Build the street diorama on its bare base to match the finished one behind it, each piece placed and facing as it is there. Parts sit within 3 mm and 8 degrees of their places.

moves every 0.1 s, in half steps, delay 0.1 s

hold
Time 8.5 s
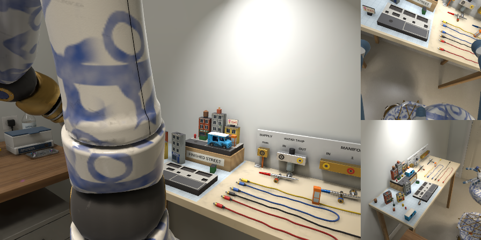C511 R463538381551559563572511432142t500418647i571541647m429541647e479453295

hold
Re509496513
Re514496521
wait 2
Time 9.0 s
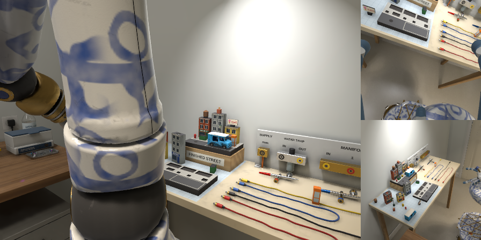C511 R463538381551559563572511432142t500418647i571541647m429541647e480452298

hold
hold
B500501500
B502506500
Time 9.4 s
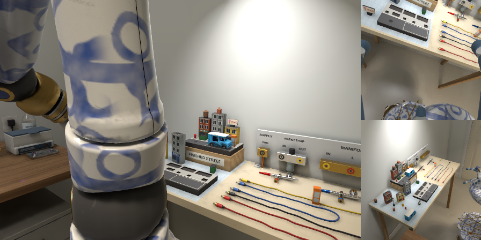C511 R463538381551559563572511432142t500418647i571541647m429541647e480452298

B504513500
B507522500
B509529500
B511536500
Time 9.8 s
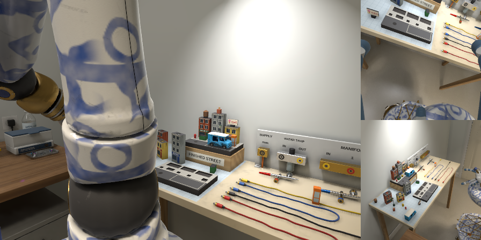C511 R459538387551559563572511432142t500418647i571541647m429541647e477452303

B513542500
B515547500
B516552500
B517554500
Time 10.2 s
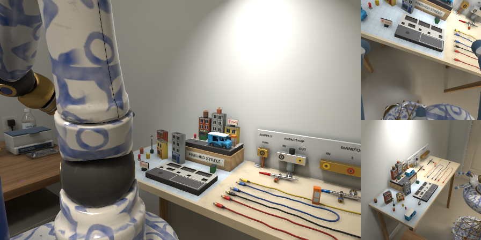C511 R448538404551559563572511432142t500418647i571541647m429541647e467452318

B518557501
B518558501
B518558500
B518556500
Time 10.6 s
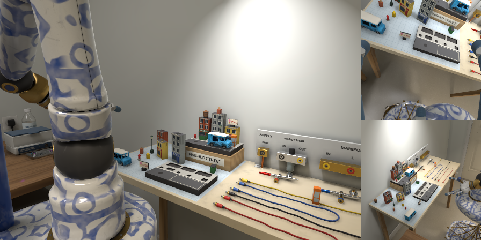C511 R433538426551559563572511432142t500418647i571541647m429541647e452452340

B517553500
B516551500
B514546500
B513540500
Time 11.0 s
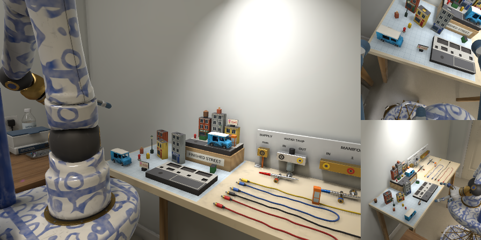C511 R420538446551559563572511432142t500418647i571541647m429541647e438452361

B511534500
B509528500
B506520500
B503512500
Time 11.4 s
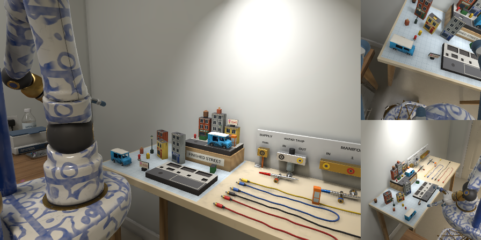C511 R411538458551559563572511432142t500418647i571541647m429541647e429452374

hold
hold
hold
hold
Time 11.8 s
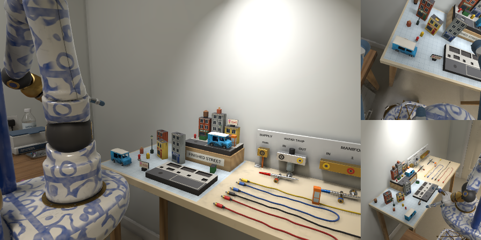C511 R410538459551559563572511432142t500418647i571541647m429541647e428452377

hold
hold
R502500502500502500500
R509506511496512502500t500506500i495497500m505497500
R516512522493522507500t500512500i490494500m510494500
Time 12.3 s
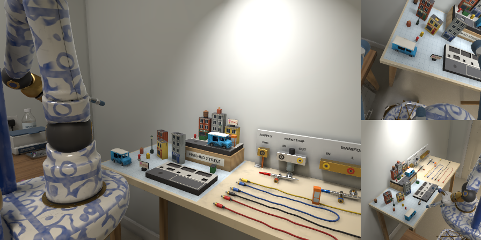C511 R411538459551559563572511431142t500418647i571541647m429541647e427452377

R521516532491528509500t500511500i490494500m510494500
R524516534491532511500t500509499i491495499m509495499
R524518534491534513500t500506500i491495500m509495500
R525518534491534513500t500505500i490495500m510495500
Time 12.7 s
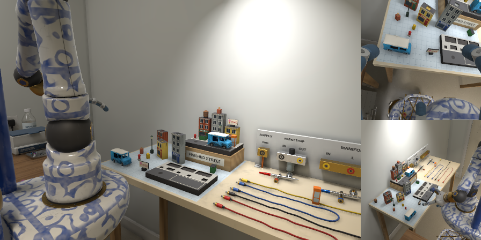C511 R415542465558566547556510418120t500431647i559534647m441534647e424451389

R525518534493532513500t500506500i490494500m510494500
R525518532493532513500t500507500i490494500m510494500
R525520532495532513500t500508500i490494500m510494500
R525520534495532513500t500508500i490494500m510494500
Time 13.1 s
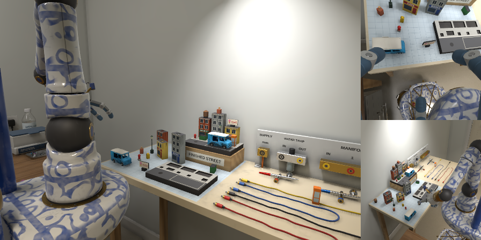C511 R420546472561574528532509406096t500439647i547527647m453527647e422452402

R525520534495532515500t500508500i490494500m510494500
R525518534497532514500t500508500i490494500m510494500
R525518532499532514500t500508500i489494500m511494500
R525520532499534514500t500511500i489494500m511494500
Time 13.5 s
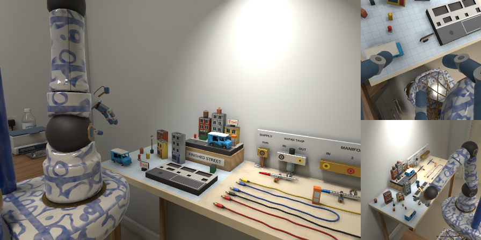C511 R426551479557581510507507401071t500450647i535520647m465520647e423454414

R525522532499534514500t500512500i489494500m511494500
R527522531502532516500t500512500i489493500m511493500
R527520531502532516500t500512500i495497500m505497500
R525520532503532514500t500513500i495497500m505497500
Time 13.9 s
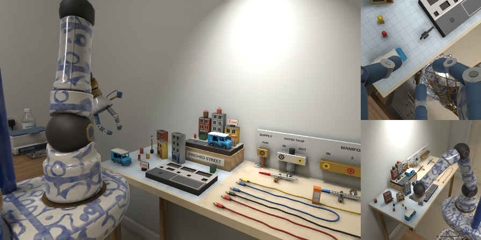C511 R431556485549587496480506402042t500464647i522513647m478513647e426457424

R525522532503532514500t500513500
R525522530506532516500t500503498i493496497m507496497
R525522530506534516500t500512494i482490490m518490490
R527522529507534513500t500502499i498499499m502499499
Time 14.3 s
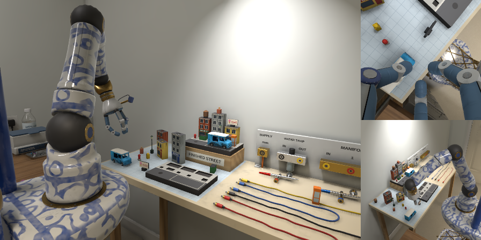C511 R436561492536592487456505410024t500478646i516509647m484509647e430460432

R525524530507532513500t500510498i492495496m508495496
R525524528507532513500t500515494i485491490m515491490
R525524528509532511500t500517492i482489487m518489487
R525526528511534511500t500492505i511508506m489508506
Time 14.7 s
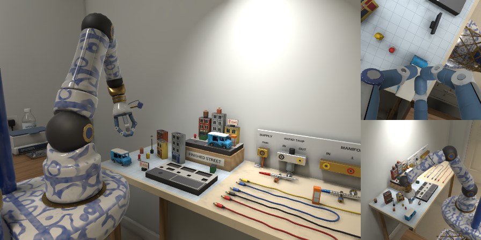C511 R441566498523596484434503425000t500489642i506502641m494502641e435464438

R523526526511534511500t500490505
R525526526511532511500
R523528526511532511500
R521530524513532509500
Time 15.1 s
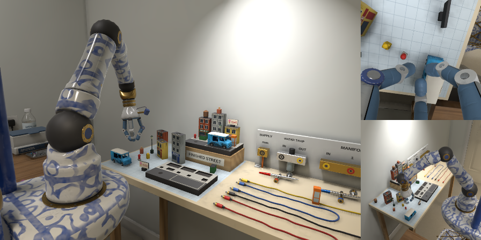C511 R446572504511598487417502444019t500482646i515509646m485509646e439468443

R518532522513532509500
R518534518513534509500
R513534513513532507500
R509530507513526505500
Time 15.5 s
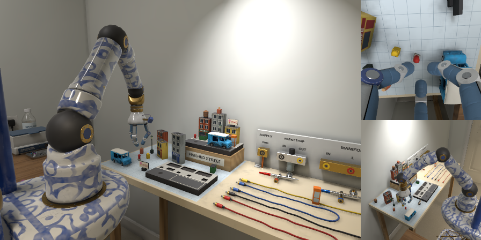C511 R450579509502600494406500467022t500481647i517510647m483510647e444471446

R504518504508514501500
hold
hold
hold
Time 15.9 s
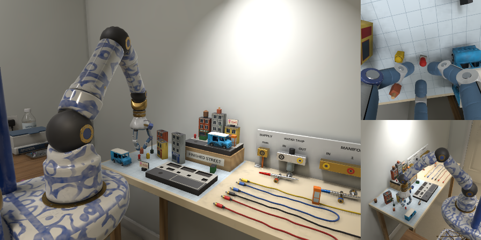C511 R451584511500600500402500479022t500481647i517510647m483510647e445472446

R492518501
R488536503
R490544503
R496544500500498502500
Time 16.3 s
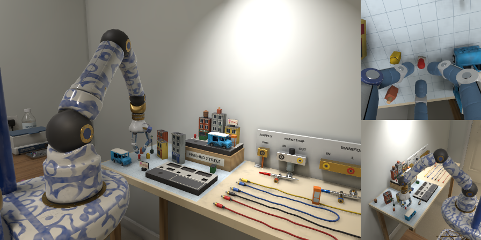C511 R450589511500600500402500479022t500481647i517510647m483510647e445473448

R500530500
R500514500500500500500
R500504500
hold
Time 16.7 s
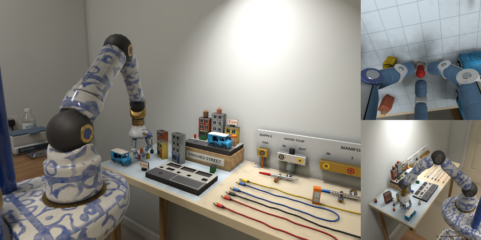C511 R449594511500600499402499478022t500481647i517510647m483510647e446477451

hold
Rt500503500i497498500m503498500
Rt500505500i495497500m505497500
Rt500505500
Rt500505500i495497500m505497500
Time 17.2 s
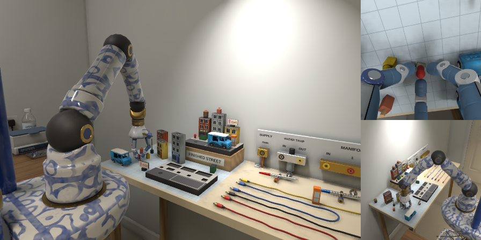C511 R450594511500600500402500478017t500483647i514508647m486508647e445477451

Rt500505500i495497500m505497500
Rt500500499i499499499m505497499
Rt500503498i495497497m505497497
Rt500504497i494496496
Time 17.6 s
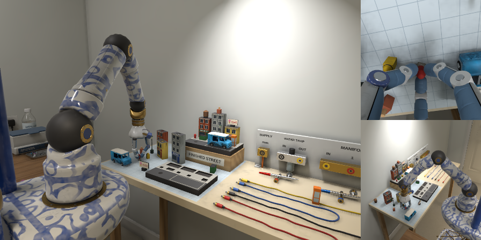C511 R450594511500600500402500478010t500486647i512507648m489506648e445477451

R500498498t500505498i494497497
R500484498
R500470500t500504499e491486489
R500466500
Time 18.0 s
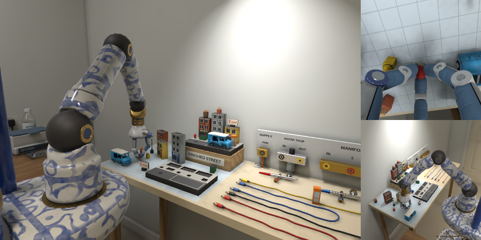C511 R449593511500600500402500478010t500487646i511507647m489506647e445476450

R498468500
R500480500
hold
R500500500
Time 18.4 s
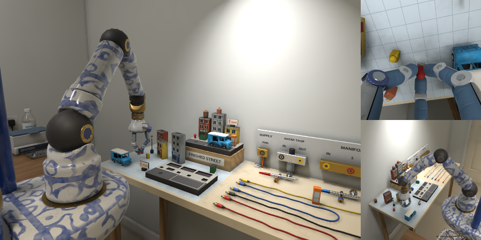C511 R449587511500600500402500478010t500487647i511507647m489506647e444473448

hold
R502494498500498500500
R509474489500492500500
R520454478500484500500
R538450458500480500500
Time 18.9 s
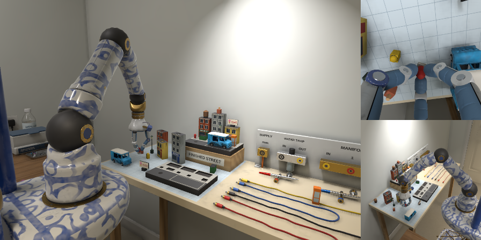C511 R450585510500600500403500475010t500487647i511507647m489506647e444472446

R552458442500476500500
R561474431500474500500
R563486429500474498500
R563498429500474498500t500504498i496496497
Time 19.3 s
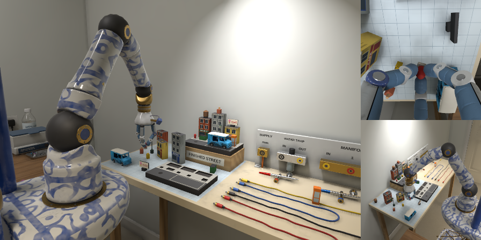C511 R461576499500600500409500459010t500487647i511507647m489506647e448464434

R561510430500476500500
R560524434500476500500
R556536440502476498500
R538548458500480500500
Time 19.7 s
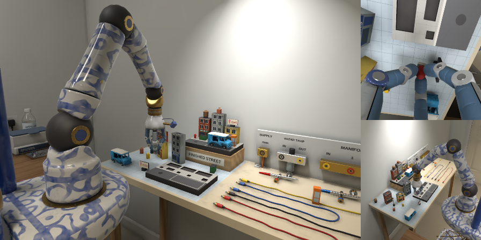C511 R474578483500600501418500442010t500487647i512506647m490506647e453461425

R520550478500486500500
R507532493500492498500
hold
hold
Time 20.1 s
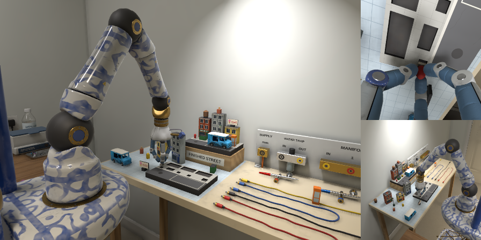C511 R480587477500600502425501433010t500487647i512506647m490506647e458464426

R500500500
hold
R500504498504504502500
R500506496508506503500
